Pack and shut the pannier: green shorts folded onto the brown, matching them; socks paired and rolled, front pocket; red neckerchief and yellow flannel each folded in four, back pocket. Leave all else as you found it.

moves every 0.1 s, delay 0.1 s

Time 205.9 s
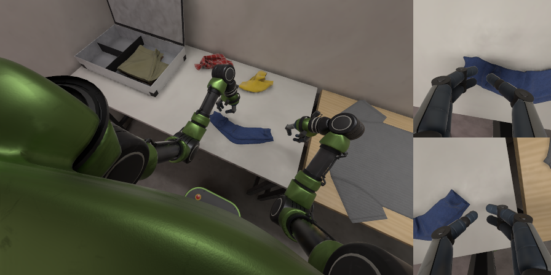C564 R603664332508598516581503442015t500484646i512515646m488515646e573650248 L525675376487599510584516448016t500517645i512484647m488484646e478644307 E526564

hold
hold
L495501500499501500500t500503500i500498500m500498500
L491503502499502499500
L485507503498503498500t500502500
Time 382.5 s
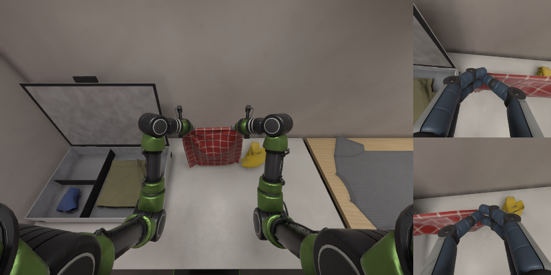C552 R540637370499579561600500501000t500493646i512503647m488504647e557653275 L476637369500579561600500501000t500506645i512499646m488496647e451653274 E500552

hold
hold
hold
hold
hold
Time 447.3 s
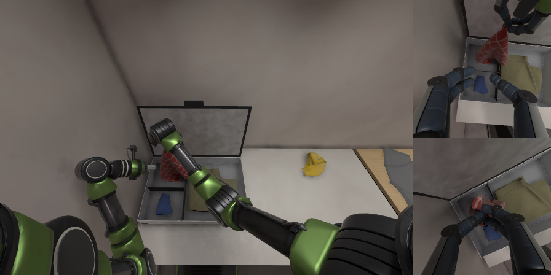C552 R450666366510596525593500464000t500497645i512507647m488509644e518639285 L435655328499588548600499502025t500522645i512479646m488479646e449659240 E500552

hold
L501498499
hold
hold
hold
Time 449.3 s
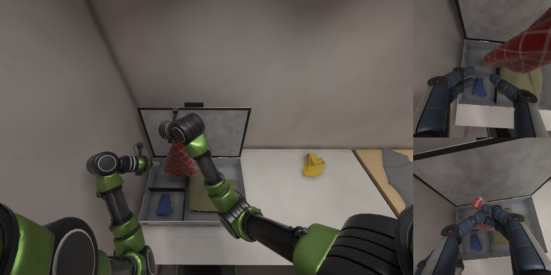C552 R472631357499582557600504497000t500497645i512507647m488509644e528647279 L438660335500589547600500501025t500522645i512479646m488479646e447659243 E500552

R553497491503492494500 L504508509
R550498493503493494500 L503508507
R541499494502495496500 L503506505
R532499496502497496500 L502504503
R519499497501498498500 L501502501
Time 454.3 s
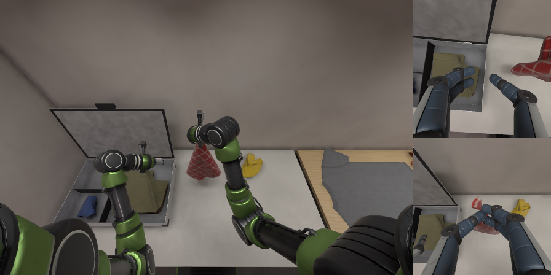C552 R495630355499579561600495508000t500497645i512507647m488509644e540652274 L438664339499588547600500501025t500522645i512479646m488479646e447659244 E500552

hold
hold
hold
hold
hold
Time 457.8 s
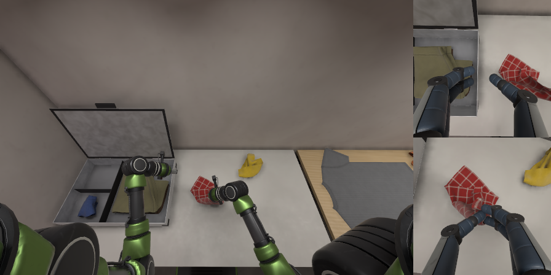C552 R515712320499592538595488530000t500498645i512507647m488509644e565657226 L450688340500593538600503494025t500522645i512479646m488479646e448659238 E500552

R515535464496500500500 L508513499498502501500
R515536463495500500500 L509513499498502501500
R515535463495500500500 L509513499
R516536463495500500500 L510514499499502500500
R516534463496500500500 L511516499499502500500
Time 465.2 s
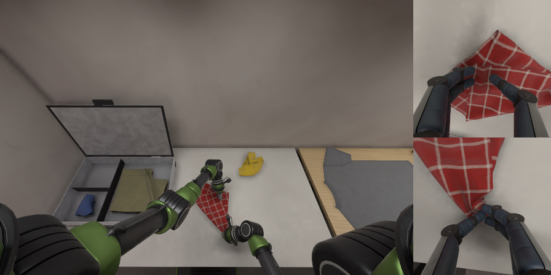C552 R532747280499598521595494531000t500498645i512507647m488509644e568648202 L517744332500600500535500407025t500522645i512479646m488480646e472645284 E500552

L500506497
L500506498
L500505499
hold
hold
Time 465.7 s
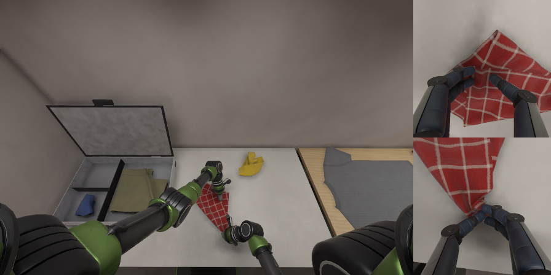C552 R532747280499598521595494531000t500498645i512507647m488509644e568648202 L517747331500600500535500407025t500522645i512479646m488480646e473644287 E500552

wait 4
L499500498
hold
hold
L499499499
hold
hold
hold
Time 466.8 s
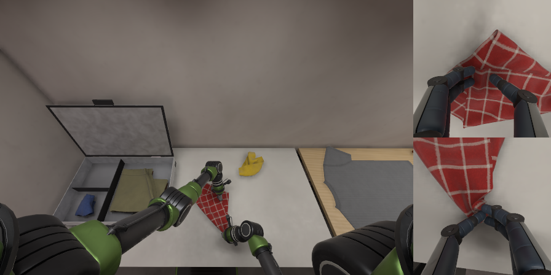C552 R532747280499598521595494531000t500498645i512507647m488509644e568648202 L517747331500600500536500407025t500522645i512479646m488480646e473644286 E500552

hold
L500500499
L500501499
hold
L499501499
L499501499
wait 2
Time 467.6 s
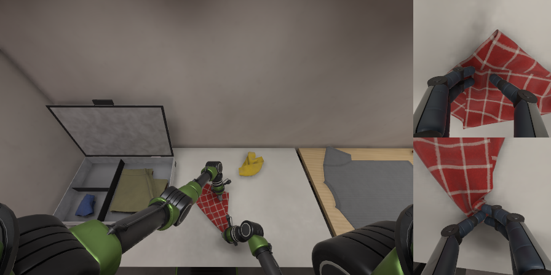C552 R532747280499598521595494531000t500498645i512507647m488509644e568648202 L517748331500600500536500407025t500522645i512479646m488480646e473643287 E500552

hold
hold
L499500499
L499501499
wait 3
L500500499t500496500i500505500m500505500
hold
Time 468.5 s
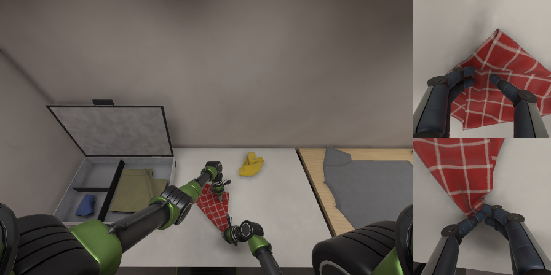C552 R532747280499598521595494531000t500498645i512507647m488509644e568648202 L517748331500600500536500407025t500522645i512479646m488480646e474643287 E500552

Lt500496500i500505500m500505500
L500500500t500496500i500505500m500505500
L499501500t500496500i500505500m500505500
Lt500496500i500505500m500505500
Lt500496500i500505500m500505500
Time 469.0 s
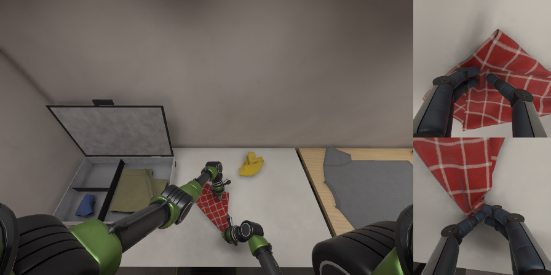C552 R532747280499598521595494531000t500498645i512507647m488509644e568648202 L517749331500600500536500407011t500515645i512487647m488488647e474643288 E500552

L499501499t500496500i500505500m500505500
Lt500495500i500505500m500505500
L499500499t500495500i500505500m500505500
Lt500495500i500506500m500505500
Lt500495500i500506500m500505500
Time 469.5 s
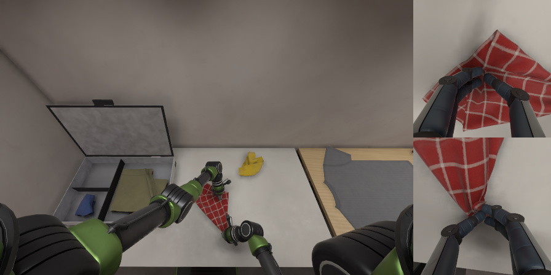C552 R532747280499598521595494531000t500498645i512507647m488509644e568648202 L517749332501600500536500407000t500511646i512494647m488494647e474642289 E500552

Lt500498499i500502499m500501499
Lt500492496i500506497m500506497
Lt500487494i500510495m500510496
L499500499t500485493i500512494m500511495
Li500511495
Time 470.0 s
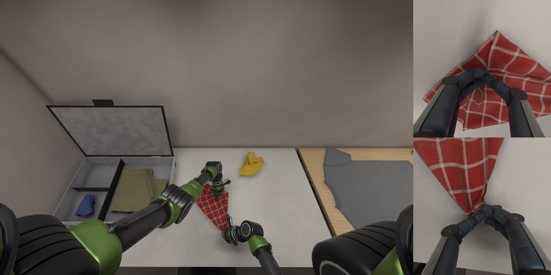C552 R532747280499598521595494531000t500498645i512507647m488509644e568648202 L517749331500600500536500407000t500508645i512497646m488497646e474643288 E500552

hold
hold
L500500499
hold
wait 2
L499495499
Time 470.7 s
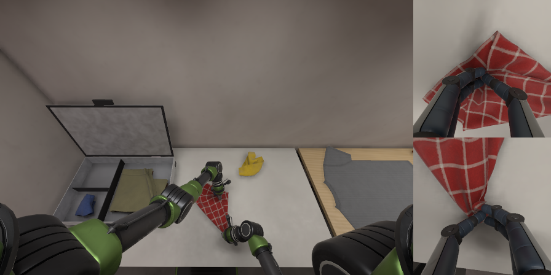C552 R532747280499598521595494531000t500498645i512507647m488509644e568648202 L517749331500600500536500407000t500508645i512497646m488497646e474642288 E500552

L499490499
L498483499
L497477498501499500500
L495473498501496500500
L492471497502493500500
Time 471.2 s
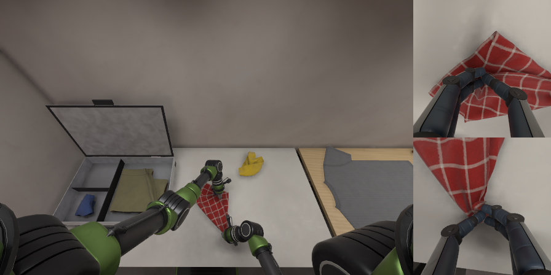C552 R532747280499598521595494531000t500498645i512507647m488509644e568648202 L517742331500600501537500407000t500508645i512497646m488497646e470647281 E500552

L488471496503490500500
L485472494503489500500
L483474494503489500500
L483477494502491500500
L486482495502493500500
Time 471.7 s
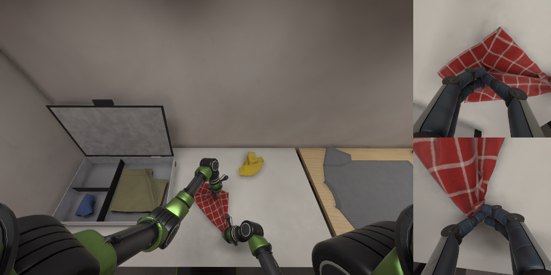C552 R532747280499598521595494531000t500498645i512507647m488509644e568648202 L512732330500600504548503413000t500508645i512497646m488497646e463653272 E500552

L489487496501495500500
L493492497501496500500
hold
hold
hold
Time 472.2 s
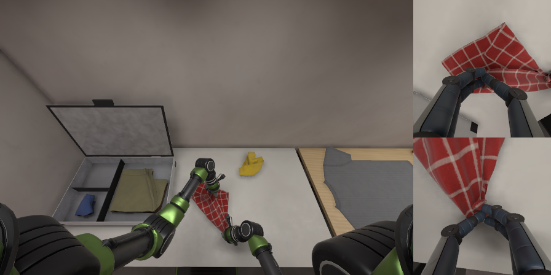C552 R532747280499598521595494531000t500498645i512507647m488509644e568648202 L509728329500600506554505416000t500508645i512497646m488497646e459655266 E500552

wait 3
R500495502500501500500 L494497499501497500500
R501490505501502500500 L489495498502494500500
R503482510501504500500 L481491496504490499500
R503477514501505501500 L476488495505486498500
R503472519502507501500 L472485495506483498500
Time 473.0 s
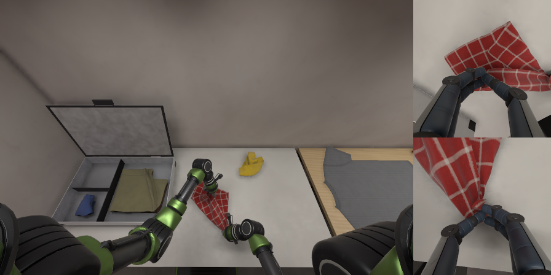C552 R533742283500598522596494528000t500498645i512507647m488509644e567648201 L504726328500600509562507422000t500508645i512497646m488497646e455657260 E500552

R503469522502507501500 L471483496507481498500
R503467524502508501500 L472481497507481498500
R502466526503508502500 L474480498507481497500
R501466528504508502500 L475479499507483497500
R500466530505507502500 L477479500507484497500
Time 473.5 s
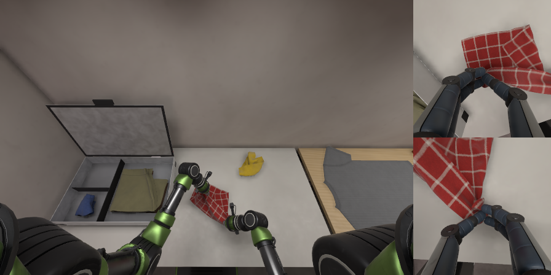C552 R534730292500597524598496518000t500498645i512507647m488509644e564648201 L494719328500598517579510439000t500508645i512497646m488497646e449659250 E500552

R499465532505507502500 L478478502508485497500
R499465533505507502500 L479477504508486496500
R499464534506507502500 L480476505508486496500
R499464535506507502500 L481475506507486496500
R498464535506507502500 L483475507507486496500
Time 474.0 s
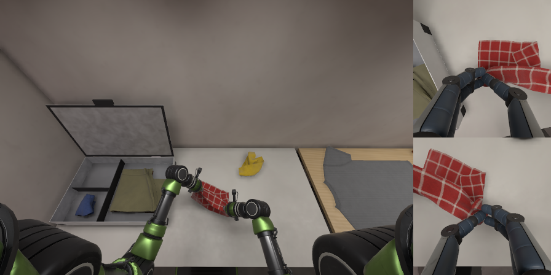C552 R534715307500595532600498507000t500498645i512507647m488509644e562650206 L484709330501596529591511460000t500508645i512497646m488497646e445659238 E500552

R498465536506507503500 L485474508507486496500
R498465536506506503500 L487474509508487496500
R498465536506506502500 L488473509507488497500
R499466535506505502500 L489473510507490497500
R499466535506504502500 L490472512506492497500
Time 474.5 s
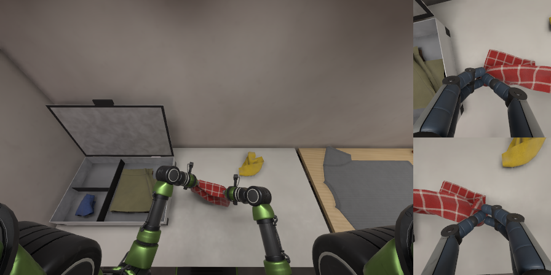C552 R533700322500592540600501498000t500498645i512507647m488509644e561654215 L479698334500593538597509478000t500508645i512497646m488497646e445658233 E500552

R499466535506504502500 L491472514506493497500
R499466535505504502500 L491471517506493497500
R498466535505504502500 L492470520506494497500
R498466535505503502500 L493469522506494497500
R498466535506503502500 L493469524506494497500
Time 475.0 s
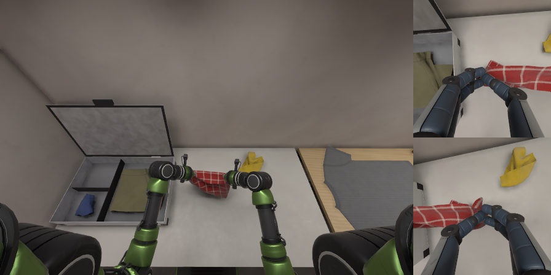C552 R532688336499589546600504493000t500498645i512507647m488509644e559657224 L475687340500589545599506487000t500508645i512497646m488497646e445658234 E500552

R499466535506503501500 L494469525506494497500
R499466536506503501500 L495468527506494497500
R498467535505503502500 L495468527506494497500
R498469533505503502500 L496469527506494497500
R499473529505503502500 L497472525506495497500
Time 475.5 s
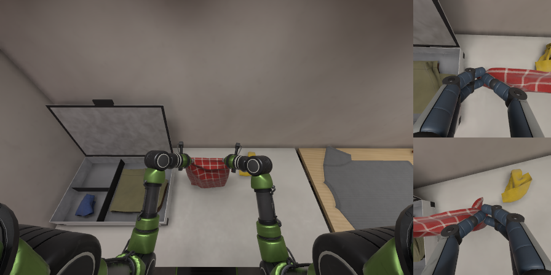C552 R531673352499585553599508489000t500498645i512507647m488509644e558659241 L473673352500585552600502497000t500507645i512497646m488497646e447659244 E500552

R499478523504503501500 L499477520
R499484516503502501500 L500483515503497499500
R499490509 L500489508
hold
hold
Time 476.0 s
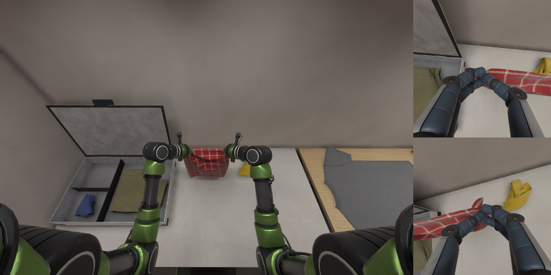C552 R531667359499583556599509487000t500498645i512507647m488509644e557659247 L473667359499583556600501501000t500507645i512497646m488497646e448658250 E500552

hold
hold
hold
hold
hold
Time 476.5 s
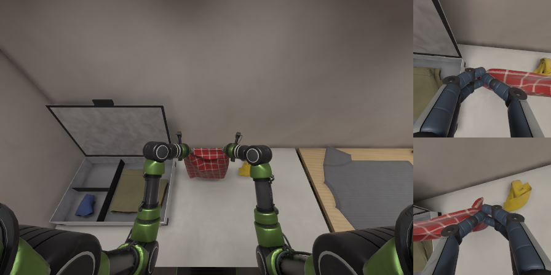C552 R531667359499583556599510487000t500498645i512507647m488509644e557659248 L473666359499583556600501501000t500507645i512497646m488497646e448658250 E500552

hold
hold
hold
hold
hold
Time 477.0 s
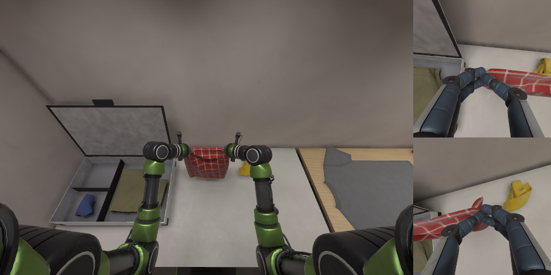C552 R531667359499583556599510487000t500498645i512507647m488509644e557659248 L473666359499583556600501501000t500507645i512497646m488497646e448658250 E500552

hold
hold
hold
R501506498 L499507499
R502513498 L499514498500500499500
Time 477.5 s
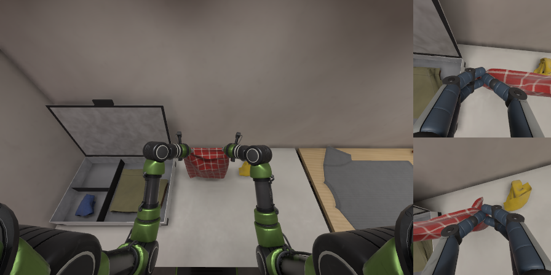C552 R531667359499583556599510487000t500498645i512507647m488509644e557659248 L473666359499583556600501501000t500507645i512497646m488497646e448658250 E500552

R503523497 L498524496
R504529495 L498530494
R503533491 L499534491
R502534486499501500500 L499535487
R501533478 L500533479499500500500
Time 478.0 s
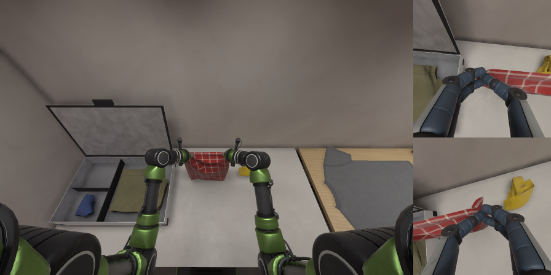C552 R532677358499583556599510487000t500498645i512507647m488509644e557659243 L472677357500583556600500501000t500508645i512497646m488497646e447659245 E500552

R500531471498500500500 L500531471
R500529465 L500529465498500500500
R500528462498500500500 L500528462
R501528462498500500500 L500528462498500500500
R501529464497500500500 L500528464498500500500
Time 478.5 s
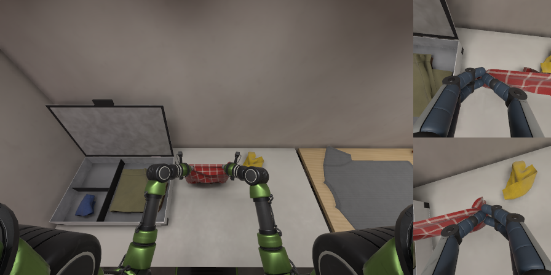C552 R532690346499584554599509486000t500498645i512507647m488509644e559658230 L472690345500584554600500501000t500508645i512497646m488497646e446658232 E500552

R501529466497500500500 L500529466497500500500
R500530467497500500500 L500530467497500500500
R500530467497500500500 L500530467497500500500
R500530467497500500500 L499530467497500500500
R500529467497500500500 L499530467496500500500
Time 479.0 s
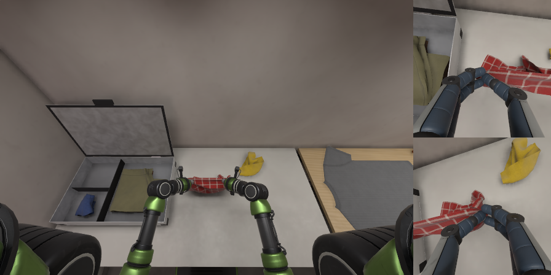C552 R532702332499587550599509486000t500498645i512507647m488509644e560655217 L472702332500586551600500501000t500508645i512497646m488497646e443655219 E500552

R500529467497500500500 L500530467496500500500
R501530467496500500500 L500530467496500500500
R501530467496500500500 L500529467496500500500
R500530467495500500500 L500530467495500500500
R500529467495500500500 L500530467495500500500
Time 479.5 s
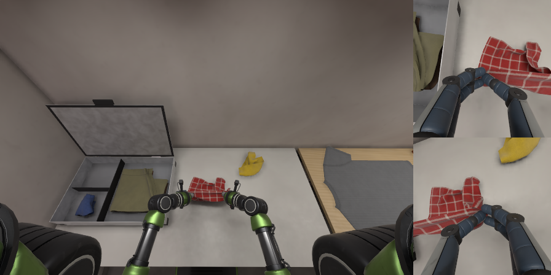C552 R532715319499589546599508486000t500498645i512507647m488509644e562651208 L473715318500589546600500501000t500508645i512497646m488497646e441652210 E500552

R500529468495500500500 L500530467495500500500
R501529467495500500500 L500529467495500500500
R500528466494500500500 L500528467494500500500
R501527465494500500500 L500526466494500500500
R500525465492500500500 L500525465493500500500
